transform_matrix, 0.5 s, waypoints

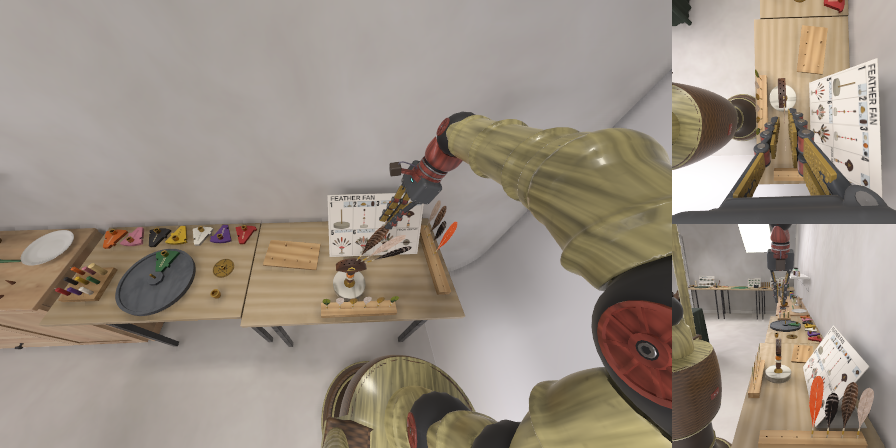R 476 123 437, -7 31 -95, 97 23 0, 14. Base. Camera 49 205 939, 61 11 -79, 17 -98 0
matrix: -0.219 0.973 -0.071 0.476 0.922 0.230 0.312 0.123 0.320 0.003 -0.947 0.437; gripper: 0.014
base: 0.000 0.000 0.000

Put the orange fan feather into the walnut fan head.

matrix: -0.463 0.881 -0.100 0.502 0.844 0.472 0.254 0.072 0.271 0.033 -0.962 0.438; gripper: 0.022
